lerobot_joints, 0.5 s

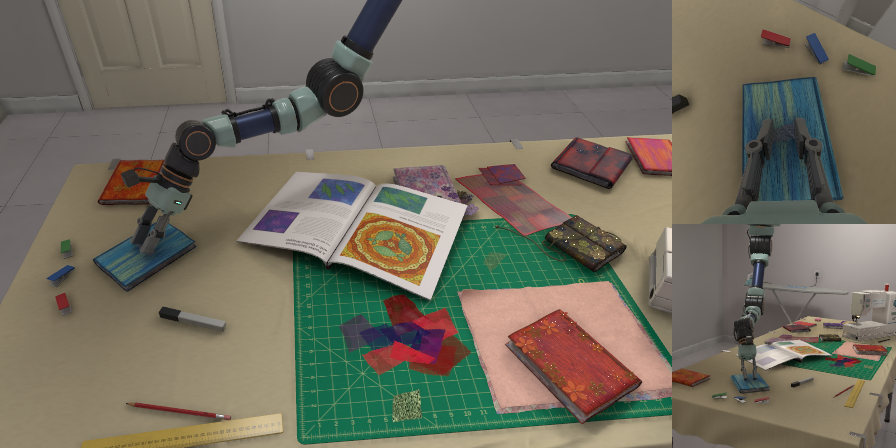R joints 70 26 62 18 -48 153, 274 -583 36, 44 -52 -73, -76 -65 0, 27. Torso joints 262. Camera 1079 -250 750, -76 5 -65, 8 100 -1
{"j1.pos": 69.6, "j2.pos": 26.2, "j3.pos": 61.9, "j4.pos": 18.1, "j5.pos": -48.2, "j6.pos": 152.9, "grip.pos": 28, "t1.pos": 262.5}

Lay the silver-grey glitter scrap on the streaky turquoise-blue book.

{"j1.pos": 69.0, "j2.pos": 25.2, "j3.pos": 67.3, "j4.pos": 16.9, "j5.pos": -52.7, "j6.pos": 154.2, "grip.pos": 39, "t1.pos": 262.3}
